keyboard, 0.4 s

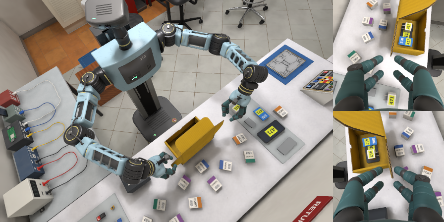R -90 791 119, 49 84 22, 45 -2 -89, 22, tips 18 -19 131, 19 19 131, -19 19 131, -19 -19 131. L 202 770 335, -34 85 -41, -74 3 67, 22, tips 19 19 131, 19 -19 131, -19 -18 131, -19 19 131. Base. Camera 962, -12 89 44, 99 13 0

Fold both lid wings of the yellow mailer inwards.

R> d2 s2 q1 L> a19 f17 s15 thumb 0 0 -1 ring 0 0 -1
